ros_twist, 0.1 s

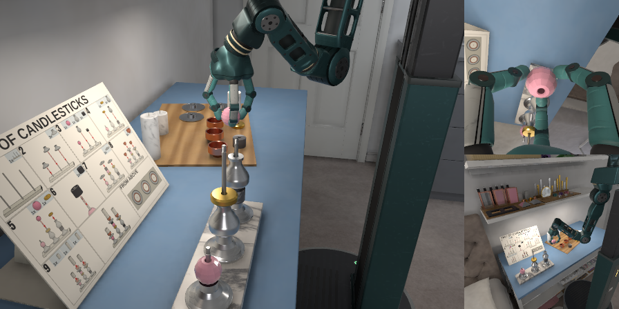R 316 224 963, 1 0 -100, -99 16 -1, 39, tips 0 -28 151, 24 14 151, -24 14 151. Base. Camera 112 1040 1285, 21 -87 -45, -97 -24 1

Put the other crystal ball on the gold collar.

twist: {linear: {x: -0.023, y: 0.180, z: 0.139}, angular: {x: -0.04, y: 0.02, z: 0.55}}
gripper: {position: 0.024}
thumb: {thumb_x: 0.000, thumb_y: 0.000, thumb_z: 0.000}
index: {index_x: 0.000, index_y: 0.000, index_z: 0.000}
middle: {middle_x: 0.000, middle_y: 0.000, middle_z: 0.000}
cmd_vel: {linear: {x: 0.000, y: 0.000}, angular: {z: 0.00}}
